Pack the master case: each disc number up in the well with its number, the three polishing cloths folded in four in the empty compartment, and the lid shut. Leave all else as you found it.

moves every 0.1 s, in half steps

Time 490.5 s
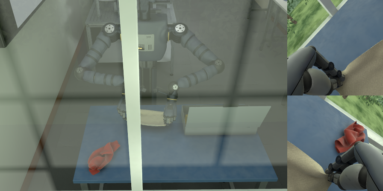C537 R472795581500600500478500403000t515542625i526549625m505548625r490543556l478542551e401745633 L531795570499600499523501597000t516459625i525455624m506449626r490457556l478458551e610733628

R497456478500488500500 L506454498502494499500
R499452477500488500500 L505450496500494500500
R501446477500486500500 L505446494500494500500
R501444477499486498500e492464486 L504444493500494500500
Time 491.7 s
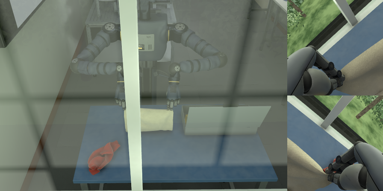C537 R472761566500600500502500400000t515542625i526548625m505548625r490543556l478542551e399727624 L534761564500600500511500599000t516459625i525455624m506449626r490457556l478458551e611719623

R501452477500496500500 L501452483
R501450477500494500500 L501452483
R501450477 L502450480500498500500
R499452477499496498500e507470488 L503452482
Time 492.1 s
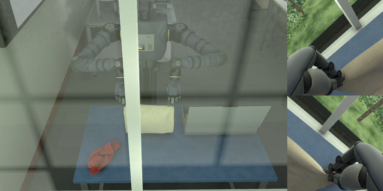C537 R472750560499600500506500400000t515542625i526548625m505548625r490543556l478542551e401722621 L535750560500600500510500599000t516459625i525455624m506449626r490457556l478458551e609715621

R500458479499496498500 L502458485e496478493
R499466484 L500466487e496476493
R500474487500498500500 L501474489
R500482492 L500482494
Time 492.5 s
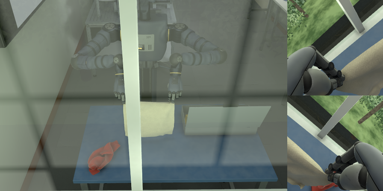C537 R472743557500600500508500400000t515542625i526548625m505548625r490543556l478542551e402717619 L535743557500600500510500600000t516459625i525455624m506449626r490457556l478458551e608711619

R501488496 L501488496
hold
R500500500
hold
